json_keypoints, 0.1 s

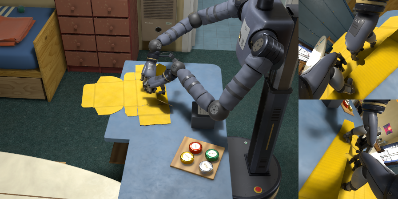R 568 -65 15, 24 1 -97, 5 100 2, 46, tips 6 5 124, 12 89 125, 6 43 72, -10 41 65, -21 39 58. L 538 23 32, 11 -2 -99, -99 12 -11, 30, tips 16 -16 107, 16 -77 107, 6 -43 75, -10 -40 66, -22 -39 59. Base. Camera 511 1544 1236, 3 -77 -63, -100 -2 -2
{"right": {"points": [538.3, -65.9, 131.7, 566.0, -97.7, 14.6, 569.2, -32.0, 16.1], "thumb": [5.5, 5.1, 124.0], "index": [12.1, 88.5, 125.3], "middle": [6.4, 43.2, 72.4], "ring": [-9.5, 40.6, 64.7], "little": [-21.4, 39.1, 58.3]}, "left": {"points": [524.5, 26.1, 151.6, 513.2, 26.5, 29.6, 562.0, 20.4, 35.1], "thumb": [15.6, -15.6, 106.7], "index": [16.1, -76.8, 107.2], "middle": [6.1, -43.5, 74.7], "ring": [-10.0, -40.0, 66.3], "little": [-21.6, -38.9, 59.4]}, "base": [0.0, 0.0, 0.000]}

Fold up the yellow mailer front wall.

{"right": {"points": [544.9, -68.3, 107.9, 567.9, -104.7, -9.8, 571.4, -32.2, -9.2], "thumb": [15.3, 0.2, 124.7], "index": [15.5, 93.0, 125.5], "middle": [6.4, 43.2, 72.5], "ring": [-9.5, 40.6, 64.9], "little": [-21.2, 39.1, 58.3]}, "left": {"points": [535.0, 27.5, 137.5, 532.8, 27.6, 16.3, 566.3, 23.6, 20.5], "thumb": [17.8, -27.3, 104.6], "index": [16.0, -76.9, 107.2], "middle": [6.1, -43.5, 74.1], "ring": [-10.1, -40.0, 66.4], "little": [-21.4, -38.9, 59.2]}, "base": [-0.1, 0.0, 0.000]}
